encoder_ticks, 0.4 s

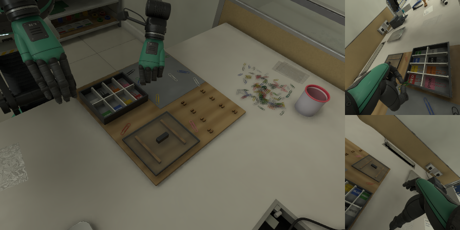R joints 115 28 -85 125 -112 97 -86, 430 9 208, 0 0 -100, 100 0 0, 96, tips 15 -12 123, 21 106 124, 4 106 125, -13 107 122, -28 104 102. L joints -26 76 32 131 85 -53 -14, 421 266 69, 3 -3 -100, -72 69 -4, 0, tips 18 -34 106, 19 -55 108, 7 -43 67, -10 -40 59, -21 -40 54. Torso joints 162. Camera 892 -104 609, -43 49 -75, 64 76 13
3359,2371,1085,3472,772,3151,1074,96,15,-12,123,21,106,124,4,106,125,-13,107,122,-28,104,102,1750,2909,2413,3543,3015,1448,1888,0,18,-34,106,19,-55,108,7,-43,67,-10,-40,59,-21,-40,54,162

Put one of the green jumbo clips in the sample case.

3358,2371,1085,3472,772,3150,1074,96,15,-12,123,21,106,124,4,106,125,-13,107,122,-28,104,102,1706,3268,2415,3500,3319,1631,1702,0,18,-40,103,20,-50,105,7,-44,63,-10,-41,57,-21,-40,52,162
